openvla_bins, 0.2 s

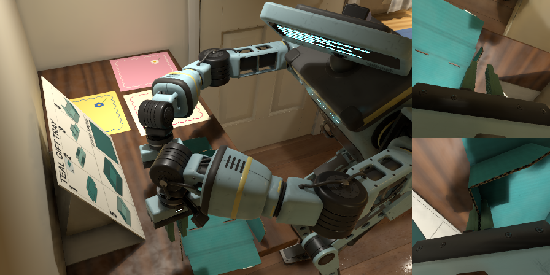R -108 127 1066, 9 89 45, 96 -19 20, 2. L -66 214 869, -1 76 65, -89 29 -35, 18. Base. Camera 823, 2 -76 -65

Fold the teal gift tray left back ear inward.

128 129 126 128 126 127 0 121 135 124 128 142 140 41 128 128 128
